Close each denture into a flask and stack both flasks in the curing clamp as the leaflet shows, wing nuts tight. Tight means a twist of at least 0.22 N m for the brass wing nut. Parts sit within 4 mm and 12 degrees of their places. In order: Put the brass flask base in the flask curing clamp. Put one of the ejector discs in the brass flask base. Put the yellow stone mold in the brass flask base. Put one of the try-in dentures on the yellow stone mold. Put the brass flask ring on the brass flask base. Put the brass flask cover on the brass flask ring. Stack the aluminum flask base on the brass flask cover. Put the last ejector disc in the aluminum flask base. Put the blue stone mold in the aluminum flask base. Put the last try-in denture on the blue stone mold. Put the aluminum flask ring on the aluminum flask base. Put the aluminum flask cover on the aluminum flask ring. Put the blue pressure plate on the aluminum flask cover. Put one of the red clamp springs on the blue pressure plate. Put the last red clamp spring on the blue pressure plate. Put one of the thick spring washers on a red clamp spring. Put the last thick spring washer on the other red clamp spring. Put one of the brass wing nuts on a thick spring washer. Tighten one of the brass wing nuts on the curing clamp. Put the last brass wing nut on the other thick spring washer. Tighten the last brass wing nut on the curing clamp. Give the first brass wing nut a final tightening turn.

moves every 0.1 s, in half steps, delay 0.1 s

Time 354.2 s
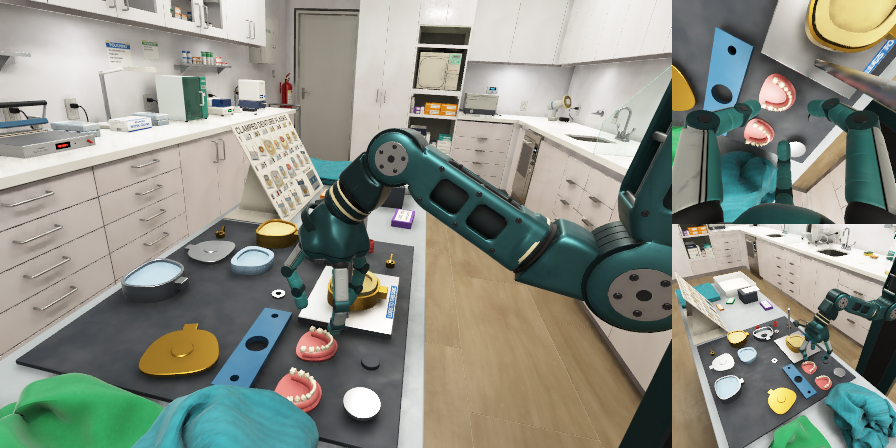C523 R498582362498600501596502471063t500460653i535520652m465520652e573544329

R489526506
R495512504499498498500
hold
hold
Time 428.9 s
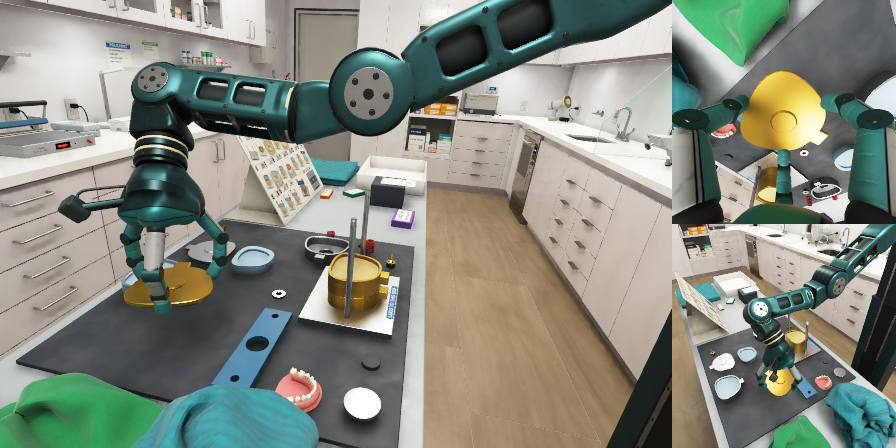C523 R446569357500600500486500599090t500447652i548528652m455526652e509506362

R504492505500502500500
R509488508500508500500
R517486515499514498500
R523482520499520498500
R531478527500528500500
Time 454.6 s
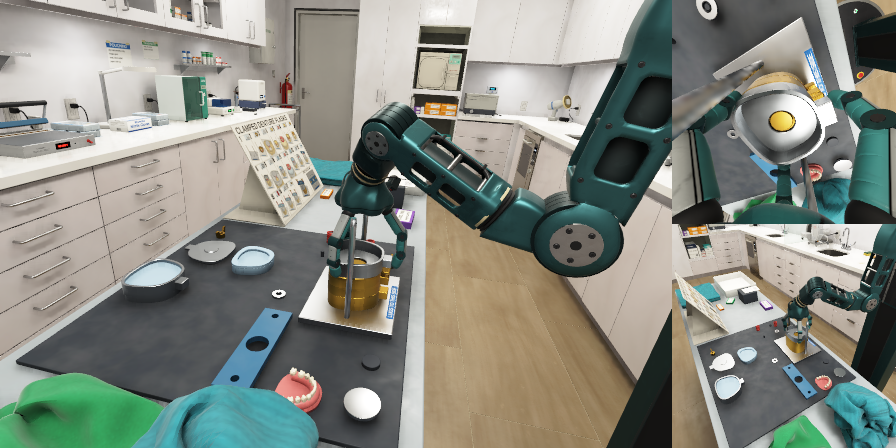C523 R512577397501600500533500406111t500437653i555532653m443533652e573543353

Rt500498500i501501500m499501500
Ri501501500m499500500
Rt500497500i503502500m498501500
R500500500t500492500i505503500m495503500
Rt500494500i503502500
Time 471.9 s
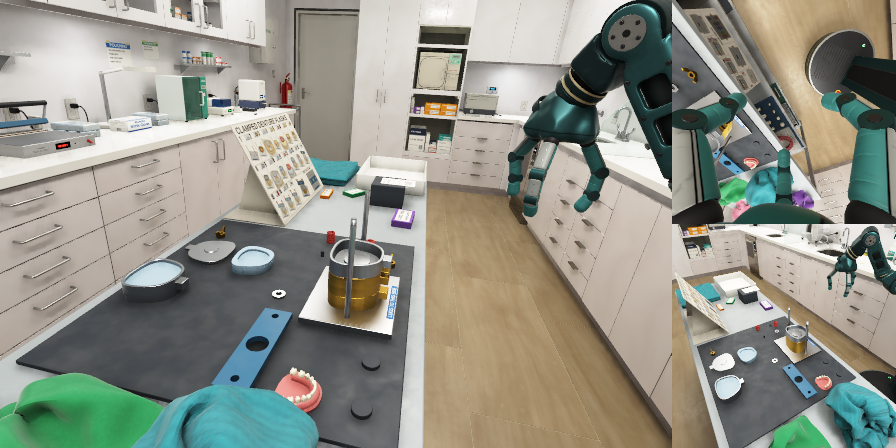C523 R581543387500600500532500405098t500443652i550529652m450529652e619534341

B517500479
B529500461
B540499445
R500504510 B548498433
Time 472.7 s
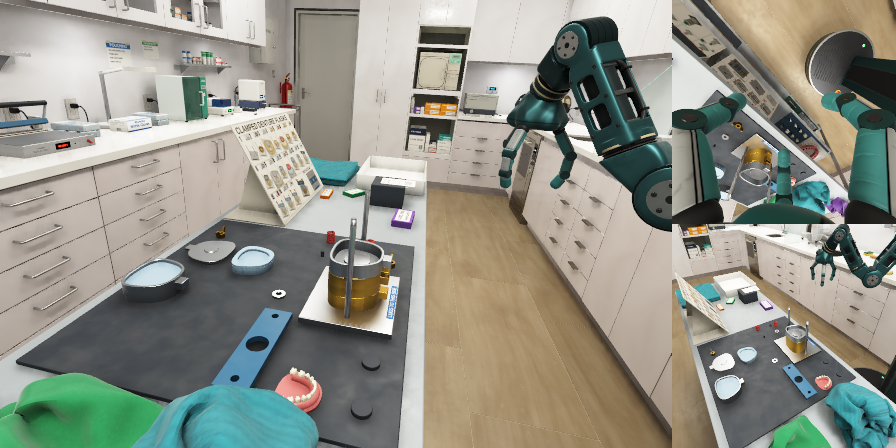C523 R593543429500600500508500400098t500443652i550529652m450529652e619534374

B555496428
R503498498 B549496438
B540497449
B530498463
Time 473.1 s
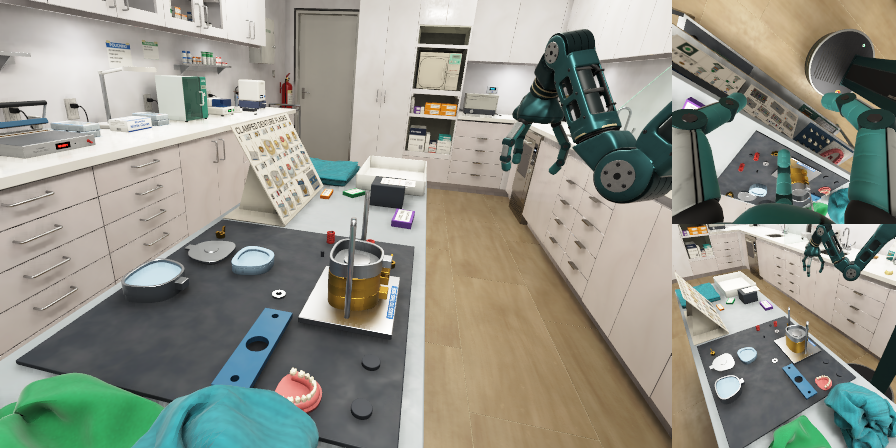C523 R611544461500600499487499401098t500443652i550529652m450529652e625534402

B517499480
R497496492 B507499495
R495496491 B502499507
B504499516
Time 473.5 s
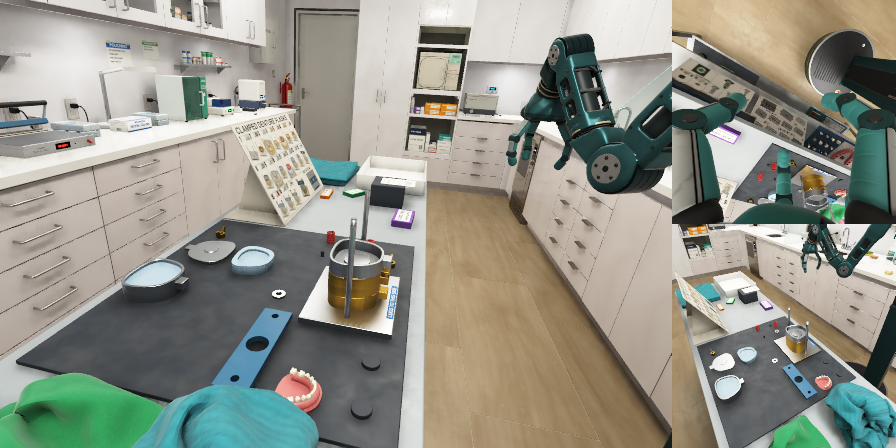C523 R619544472500600499480499402098t500443652i550529652m450529652e629534411

B507499524
B510499533
R498504507 B512499541
R497502502500498500500 B514500549
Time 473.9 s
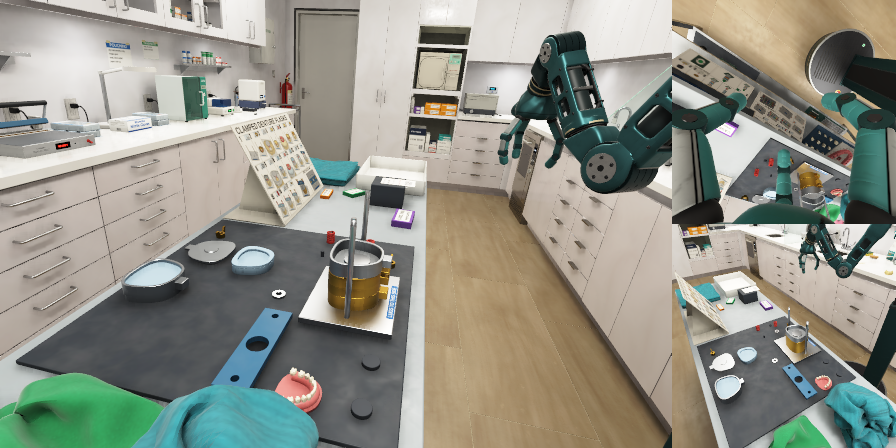C523 R612543471500600500486500401098t500443652i550529652m450529652e625534413

B516500557
B519500564
B521500570
B522501576
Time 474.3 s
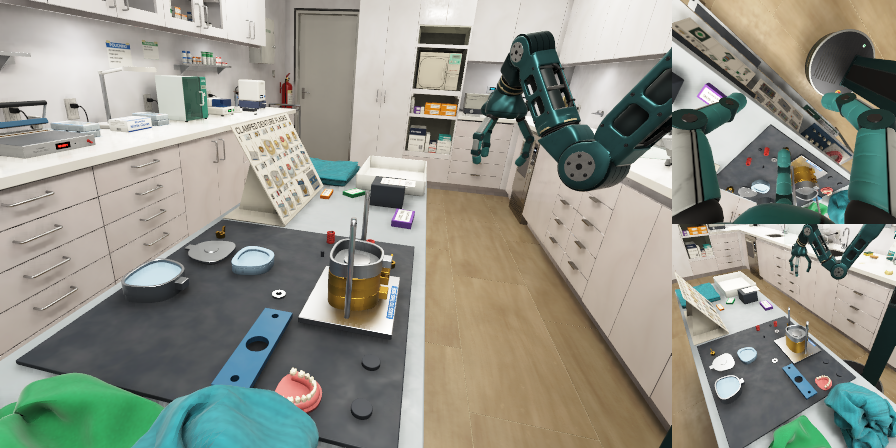C523 R593543472500600500502500400098t500443652i550529652m450529652e615534416

R498502504 B523501582
B525501585
B526502588
B526502592
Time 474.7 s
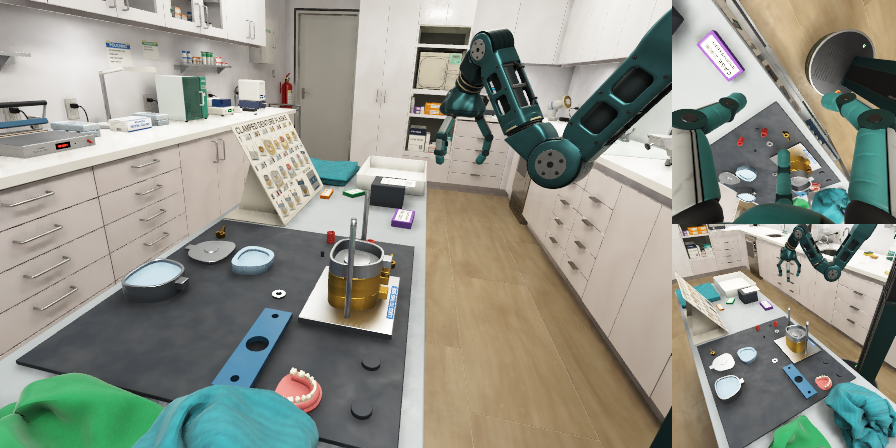C523 R567543469500600500523500403098t500443652i550529652m450529652e601534418

B526502593
R499500498 B526502591
B527502591
B526502589
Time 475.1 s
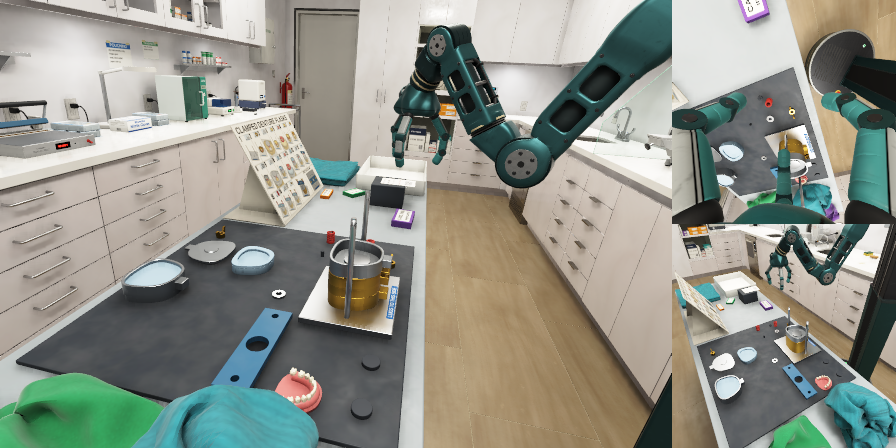C523 R539543457500600500547500412098t500443652i550529652m450529652e585534417

B525502586
B524502582
B523502577
B521502571
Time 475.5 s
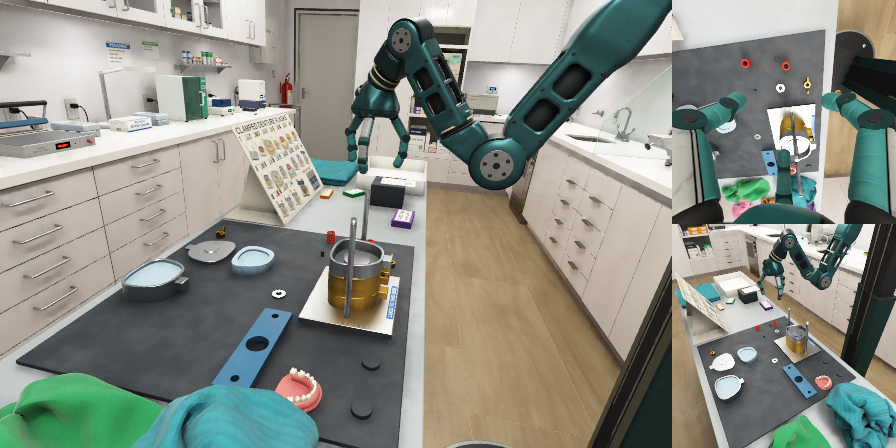C523 R516543440500600500566500425098t500443652i550529652m450529652e570534412

B519502564
R501498502 B517502557
B515501549
B512501540
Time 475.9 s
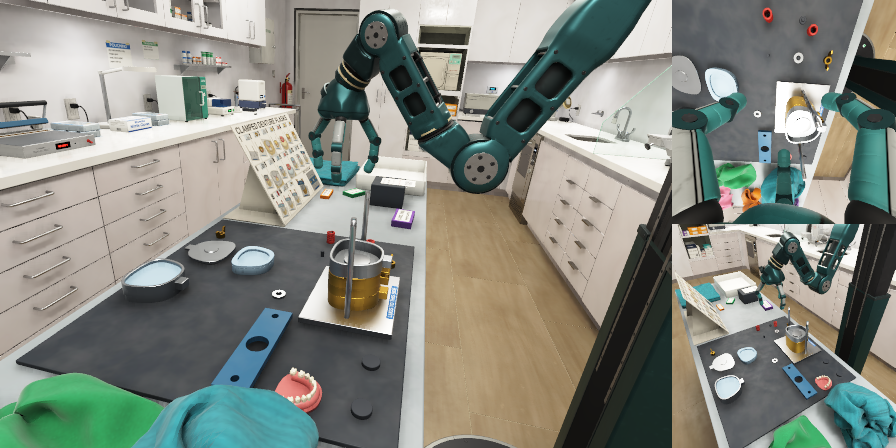C523 R501543423500600500579500439098t500443652i550529652m450529652e559534406

R503500500 B510501531
B507501523
B505501514
R502500503
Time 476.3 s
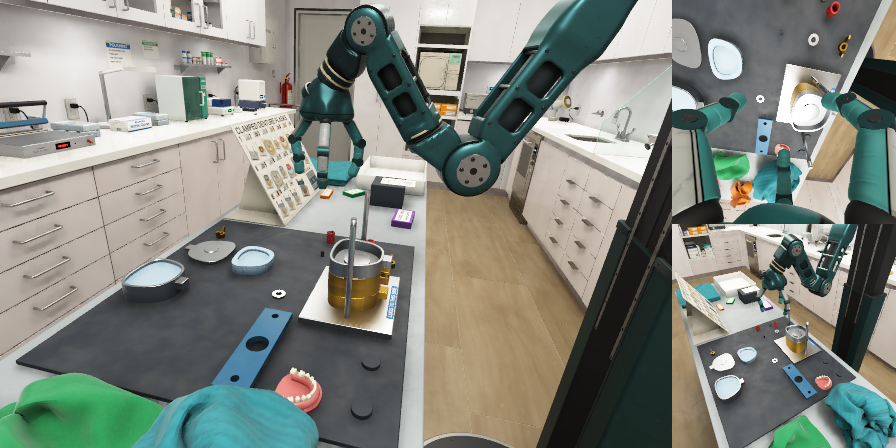C523 R494543413500600500585500447098t500443652i550529652m450529652e554534401

hold
hold
R500498500
hold
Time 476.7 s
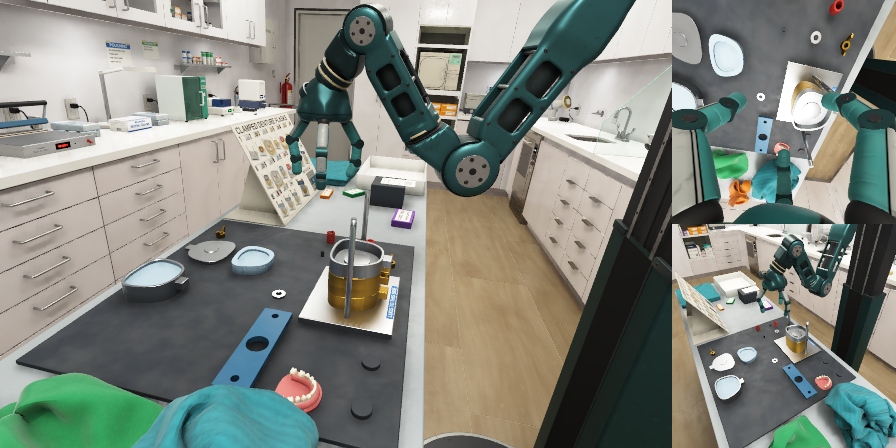C523 R494543413500600500585500448098t500443652i550529652m450529652e553534401

hold
hold
R496514501500498500500 B500500500
R489528506500496500500
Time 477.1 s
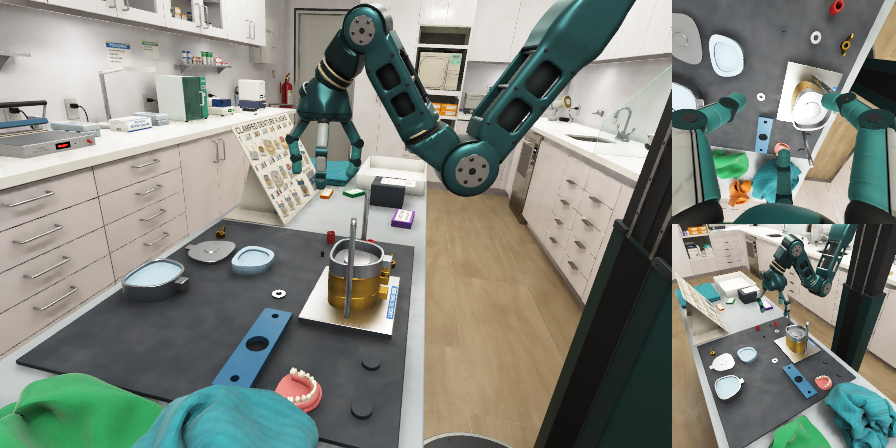C523 R494543413500600500585500448098t500443652i550529652m450529652e553534401

R474546513500494500500
R454558519500494500500
R437568524500492500500
R425572528500492503500
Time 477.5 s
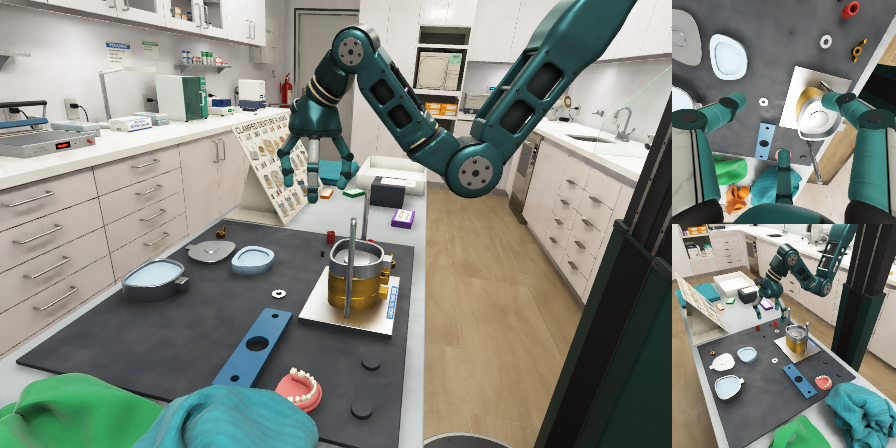C523 R488552415501600500587499451098t500443652i550529652m450529652e555535402

R421572532500492503500
R421572532500490503500
R422572533500490503500
R425572531501492502500
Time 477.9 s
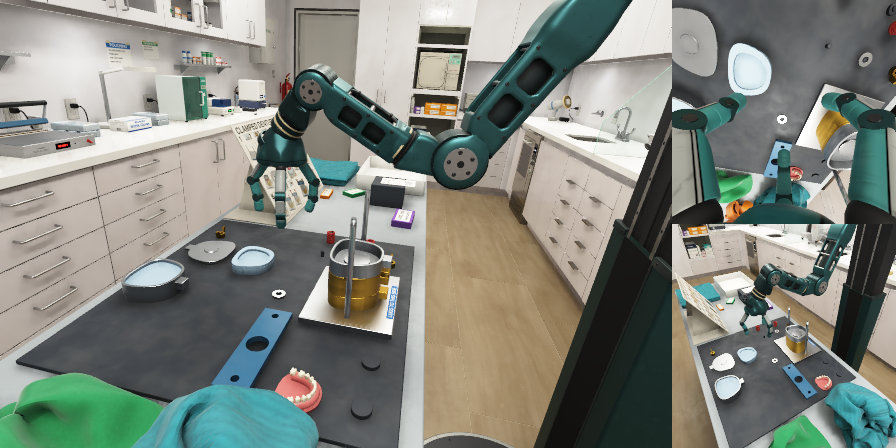C523 R473567421501600500590499457098t500443652i550529652m450529652e549532405

R436566525501492504500
R452558520501492504500
R471546512500494503500
R484530505500496503500
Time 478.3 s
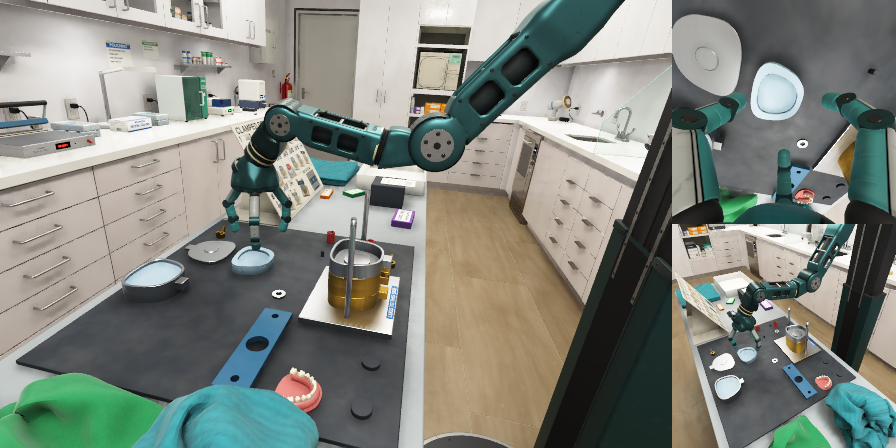C523 R460581426501600500593499462098t500443652i550529652m450529652e541526408

R494514502
hold
hold
R501510502501496502500
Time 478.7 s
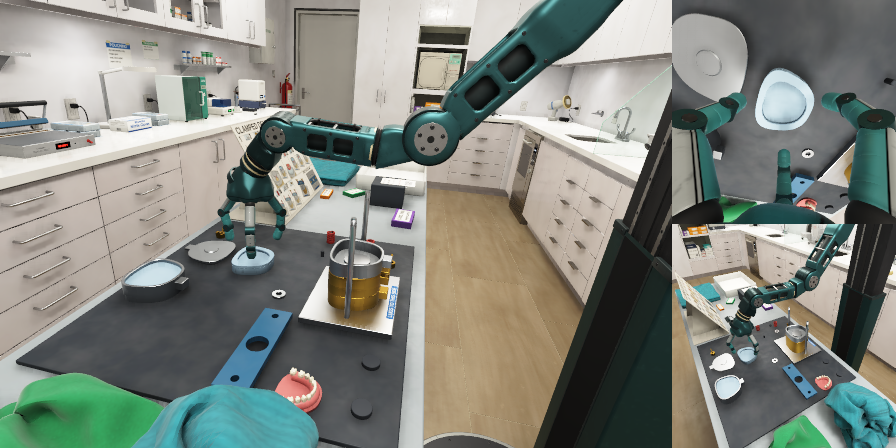C523 R458585427500600499593500464098t500443652i550529652m450529652e539524409

R500520503500492500500
R501530502500492500500
R498532501500494500500
R500534500
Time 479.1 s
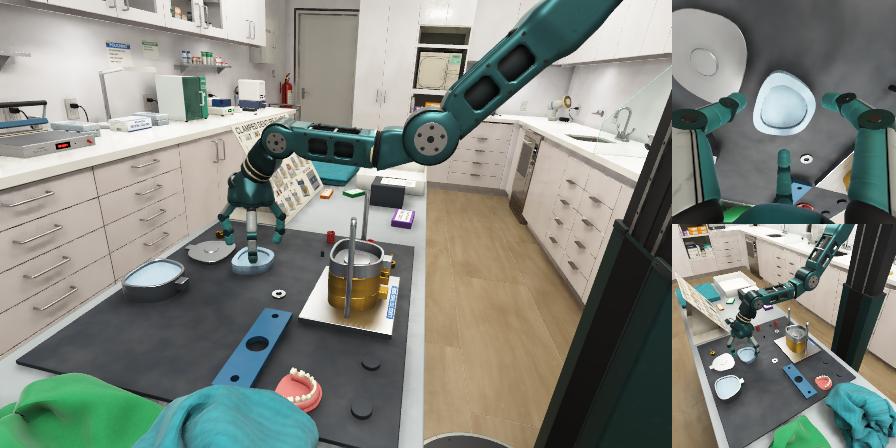C523 R458589427500600500595500468098t500443652i550529652m450529652e539524410

R498526501t500503500i498499500m503498500
R500518500t500505500i496497500m505497500
R500510500t500505500
R500504500t500505500i496497500m505497500
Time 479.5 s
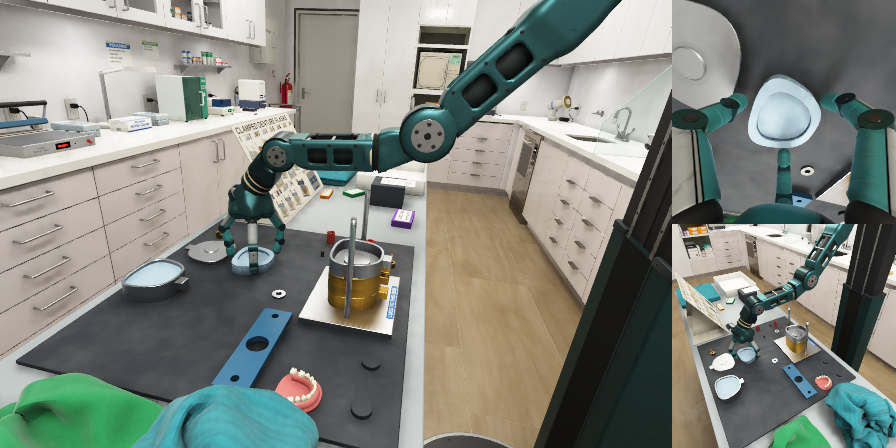C523 R458595428500600500595500469093t500445652i548528652m453527652e538523410

Rt500505500i496497500m504497500
Rt500505500i496497500m504497500
Rt500505500i501500500m501500500
Rt500501500i499499500m501499500
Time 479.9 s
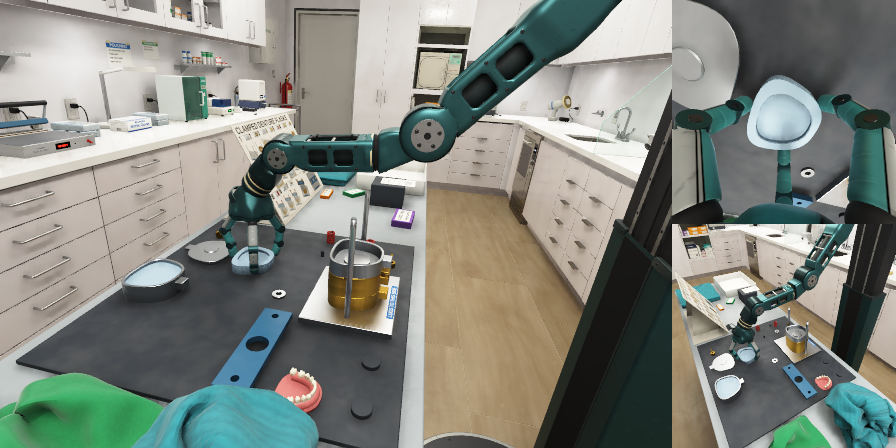C523 R458595428500600500595500469084t500451653i545526653m456525652e537523410

Rt500513498i482489497m518490497
Rt500526493i465480489m534480489
Rt500535488i455474481m544475480
R500500500
Rm543476481
R500496500t500533489
R503486498
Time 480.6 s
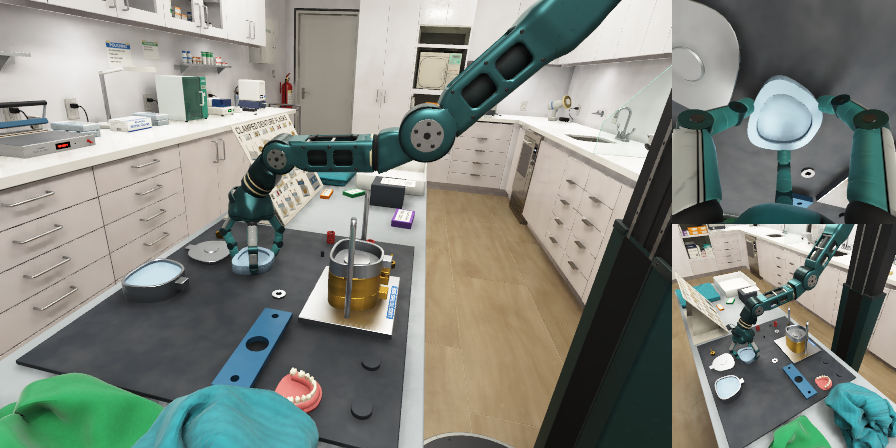C523 R458596428500600500595500469079t500454652i544525652m458524652e537523410

R506472495
R520452487
R536434477502502499500
R550424466
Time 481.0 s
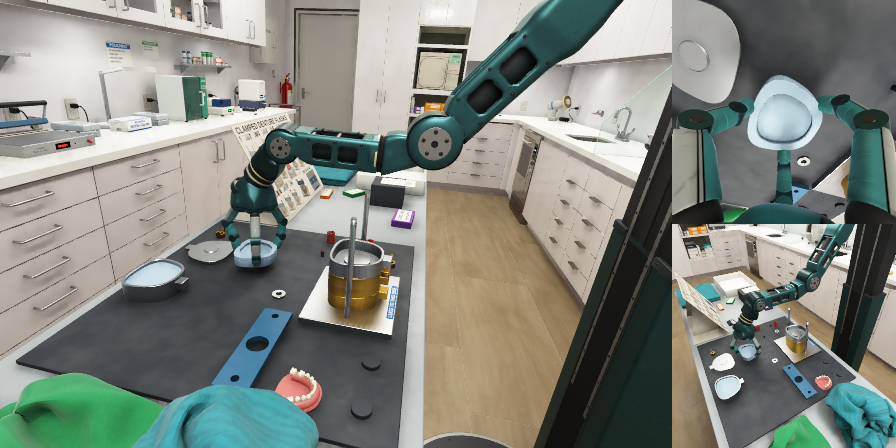C523 R460589426500600500595500469079t500454652i544525652m458524652e541526409

R559422459
R565426454
R568428454i455475481m543477481
R571432454i455475481m543477481
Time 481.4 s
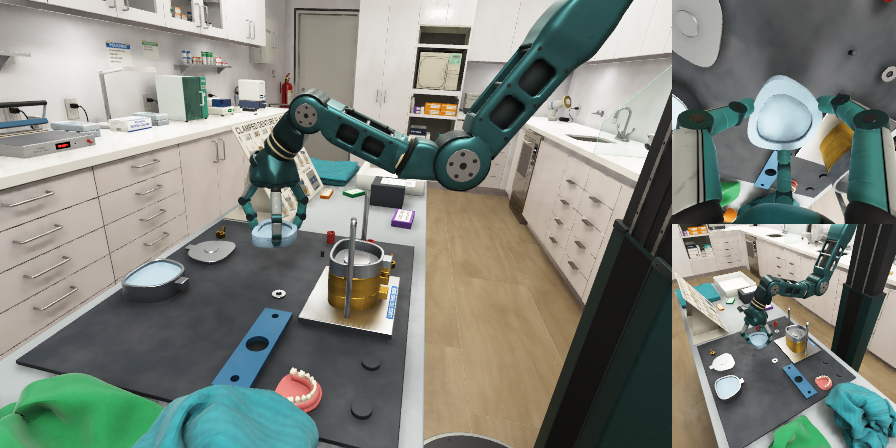C523 R473573417500600501595501468079t500454652i544525652m458524652e551533405

R571434454i455475481m543477481
R573434453499498496500i455475481m543477481
R573436453i455476481m543477481
R574444455499498496500i455476481m543477481
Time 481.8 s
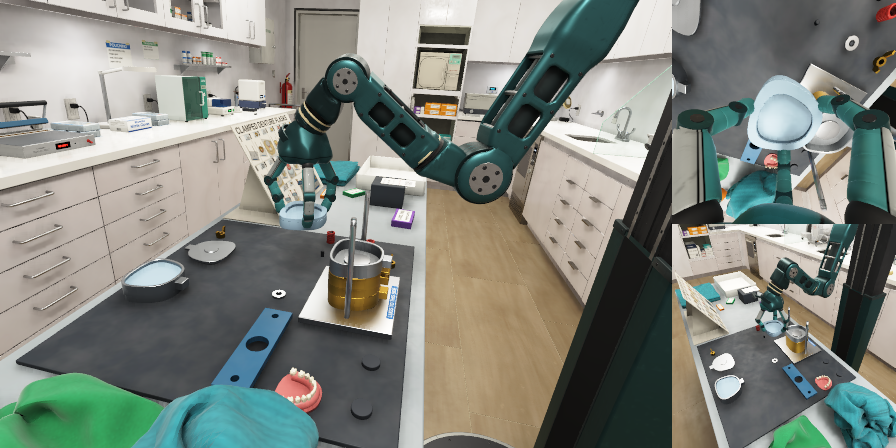C523 R488559408500600501595500469079t500454652i544525652m458524652e559537401

R572452459499498496500i455476481m544477481
R564466468499496496500i455476481m544477481
R556482477498494497500i455476481m544477481
R549500485498494497500i455476481m544477481
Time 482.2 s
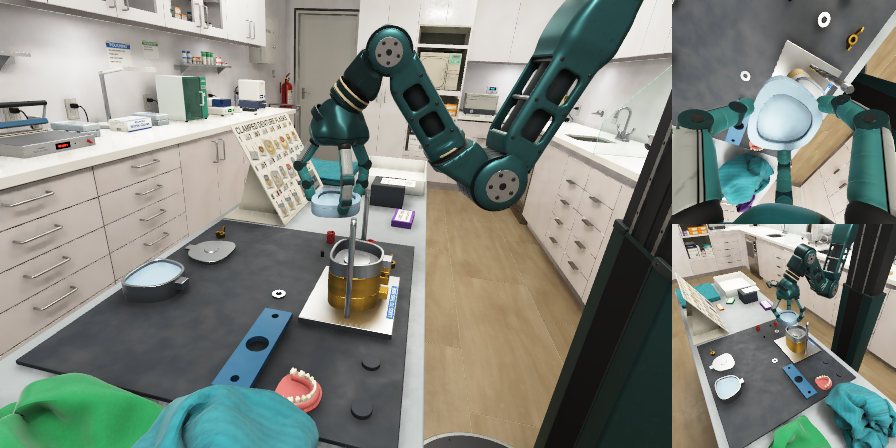C523 R502550400501600500596499471079t500454652i544525652m458524652e564539398

R541516488497494500500i455476481m544478481
R532534492500496503500i455476481m544478481
R525548493501500502500i455476481m544478481
R515556493503508500500i455476481m544478481
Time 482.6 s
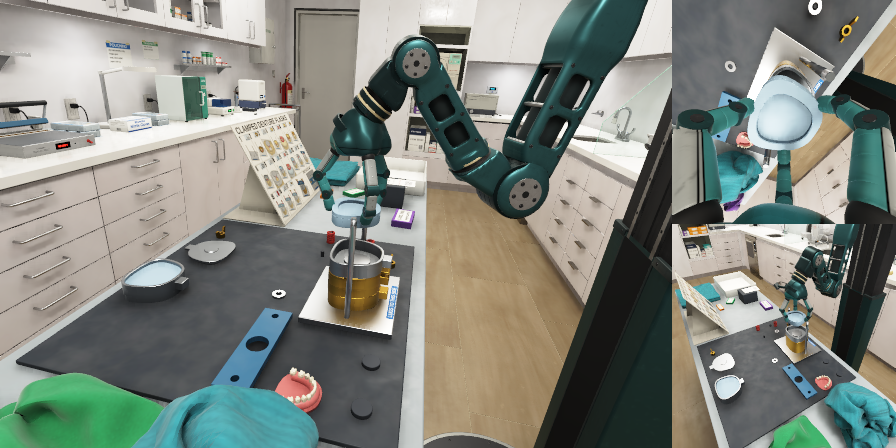C523 R510555398501600500597499474079t500454652i544525652m458524652e573542398

R505556493503516500500i455476481m544478481
R500544497503516500500i455476481m544478481
R499526498501510502500i455476481m544478481
R500512500500506500500i455476481m544478481
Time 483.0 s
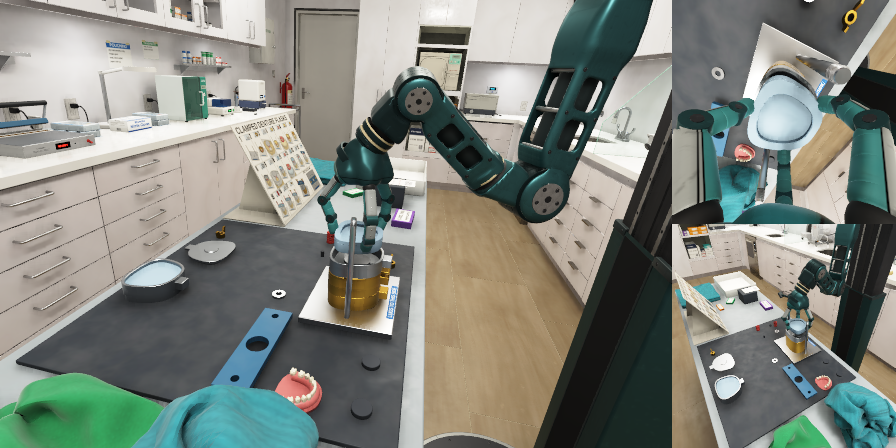C523 R511566397501600501594500465079t500454652i544525652m458524652e582543398

R500502500500502500500i455476481m544478481
Ri455476481m544478481
Ri455477481m544479481
Ri455477481m544479481
Ri455477481m544479481
Ri455477481m544479481
R500502500i455477481m545479481
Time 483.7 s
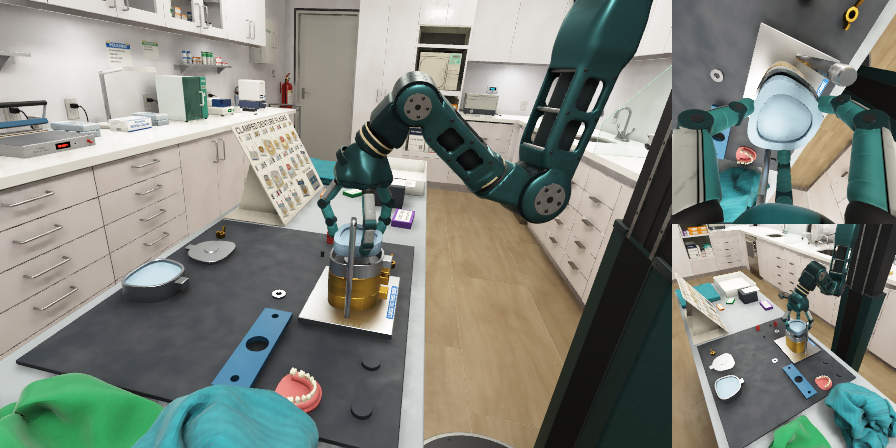C523 R511566397501600501593500464079t500454652i544525652m458524652e582543398

R499506498i455477481m545479481
R502510499i455477481m545479481
R500510500i455477481m545479481
R500510500i455477481m545479481
